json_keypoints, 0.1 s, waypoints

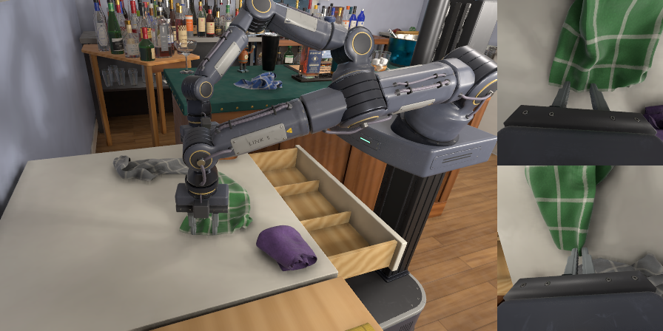R 600 -139 824, 0 16 -99, 100 0 0, 7. L 673 109 794, -4 -10 -99, -93 38 0, 38. Base. Camera 837 680 1301, -37 -79 -49, -91 41 4
{"right": {"points": [599.5, -157.6, 942.6, 586.1, -138.7, 824.1, 613.3, -138.7, 824.1]}, "left": {"points": [678.0, 120.6, 913.4, 646.5, 119.6, 794.0, 700.2, 97.8, 794.1]}, "base": [0.0, 0.0, 0.000]}

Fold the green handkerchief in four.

{"right": {"points": [600.3, -156.5, 942.6, 588.2, -137.7, 824.0, 612.8, -137.7, 824.1]}, "left": {"points": [676.8, 120.5, 912.4, 651.7, 116.7, 793.0, 693.7, 100.2, 793.2]}, "base": [-0.2, 0.0, 0.000]}
